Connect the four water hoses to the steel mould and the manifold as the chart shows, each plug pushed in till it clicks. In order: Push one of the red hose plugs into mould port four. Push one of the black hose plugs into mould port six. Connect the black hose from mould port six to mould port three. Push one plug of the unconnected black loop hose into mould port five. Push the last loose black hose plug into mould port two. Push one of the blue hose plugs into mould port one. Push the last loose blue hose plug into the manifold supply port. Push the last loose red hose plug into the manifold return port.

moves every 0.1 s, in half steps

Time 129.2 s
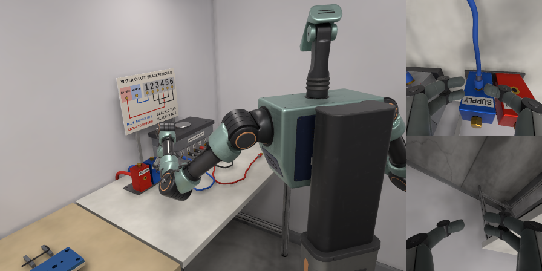C521 R648662558502592538400499508030t500476629i512523630m488523631e691641479 L447654552480593531434511426030t500524629i512477630m488477630e471631461

R576462551504540509500 L583454511504522509500
R582474554504544509500 L596468519504528509500
R584484556504544509500 L597478521501530509500
R584486556505544511500 L598486522500530507500
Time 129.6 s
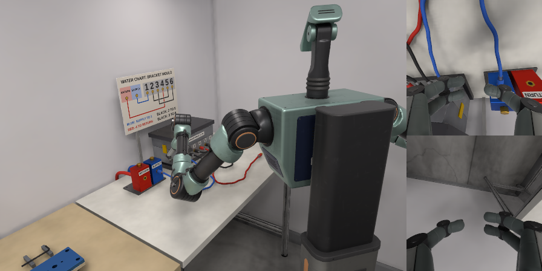C521 R662656568507592539407493535030t500476629i512523630m488523631e712616488 L463647555480591537422508438030t500524629i512477630m488477630e482638468

R582480554507544510500 L598494522499530506500
R579476552507542510500 L597496521498530504500
R576472551507540510500 L598498522499532503500
R564474540505532508500 L600500521499532503500
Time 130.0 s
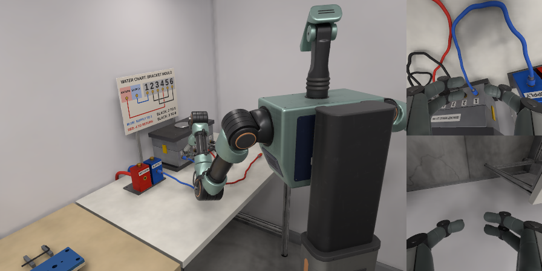C521 R682651582513591539426483565030t500476629i512523630m488523631e717602492 L487646561486590541408504460030t500524629i512477630m488477630e503646477

R543480527506522506500 L594500520499530503500
R525486513504512502500 L577498517499526503500
L554498510499518503500
R498496497 L528500503
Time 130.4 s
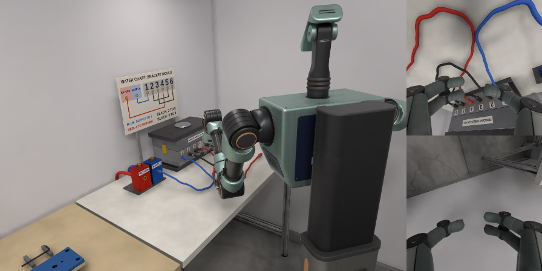C521 R689649586515591539434480572030t500476629i512523630m488523631e718599493 L504646565491590542403501478030t500524629i512477630m488477630e522647483

hold
hold
L497498499
L499498498
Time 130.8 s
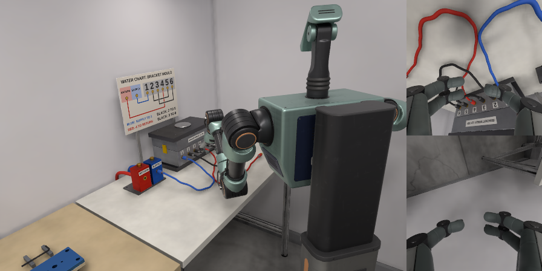C521 R688649586515591539433480572030t500476629i512523630m488523631e717599493 L505646565492590542402501478030t500524629i512477630m488477630e524647483

L499498498500502500500
hold
hold
hold
B500501502
